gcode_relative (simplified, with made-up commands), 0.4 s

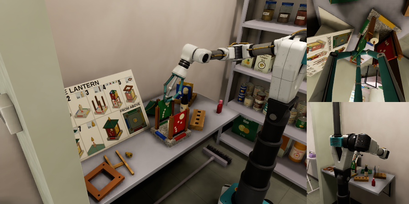R 483 303 206, 5 56 -83, -100 6 -1, 0, tips 0 -6 200, 5 5 199, -4 5 199. Base. Camera -253 1062 808, 64 -58 -50, -67 -74 1

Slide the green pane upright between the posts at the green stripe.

G91 G1 X0.3 Y-0.4 Z-24.7 A0.0 B0.0 C0.0 S3.9
